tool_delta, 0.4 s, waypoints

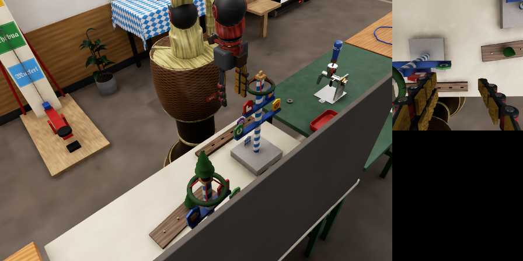R 55 573 741, 1 100 2, -77 2 -64, 62. Base. Camera 1012, -7 69 72, 99 10 0

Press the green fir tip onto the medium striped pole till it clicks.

R502608606499500494500 B500500500
